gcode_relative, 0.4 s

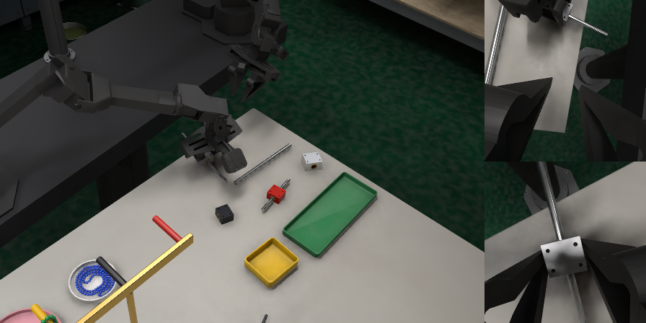R 355 -18 13, -27 9 -96, 27 96 1, 33. L 345 126 118, -6 -38 -92, -99 14 1, 30. Camera 976 -759 989, -40 58 -71, 79 61 6

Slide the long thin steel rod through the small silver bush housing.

T1 G91 G1 X0.0 Y0.4 Z0.2 A0.0 B0.0 C0.0 S56.0
